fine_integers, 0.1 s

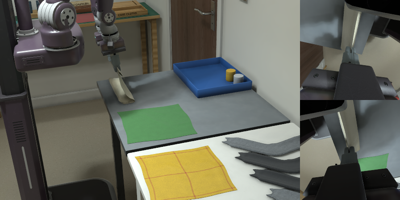R 274 -53 136, 11 0 -99, 99 0 11, 2. L 271 80 135, 10 0 -99, -99 -1 -10, 2. Base. Camera 21 -1671 766, 21 88 -43, 97 -25 -5
27350,-5267,13556,21652,21700,1195,207,27070,7994,13518,-21796,21579,-1129,208,0,0,0

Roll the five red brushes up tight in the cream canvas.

28067,-5245,13609,21829,21880,779,74,27777,8013,13667,-21850,21822,-833,0,0,0,0
